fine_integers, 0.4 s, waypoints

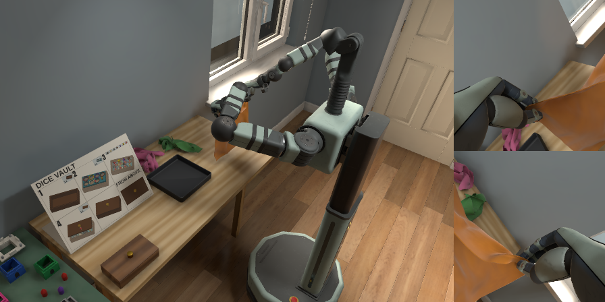R 519 -128 278, 14 4 -99, 98 14 14, 0, tips 14 36 103, 17 48 105, 3 46 105, -11 43 102. L 526 89 278, 11 -19 -98, -98 14 -14, 0, tips 13 -35 105, 21 -42 105, 2 -37 105, -9 -36 47. Base. Camera -263 1276 1194, 41 -67 -62, -82 -57 8
51893,-12797,27795,20058,23081,1800,0,1401,3592,10255,1689,4817,10509,291,4628,10453,-1088,4263,10237,52560,8923,27814,20078,-23413,3399,0,1290,-3527,10475,2114,-4177,10547,241,-3730,10512,-876,-3604,4687,0,0,0

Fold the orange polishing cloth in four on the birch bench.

51889,-12806,27795,20058,23083,1804,0,1473,4695,9774,1667,3821,10117,333,4206,10255,-1088,4256,10238,52557,8908,27825,20077,-23417,3397,0,1403,-5070,9850,1716,-3189,10120,442,-3085,10131,-874,-3608,4679,4,0,0
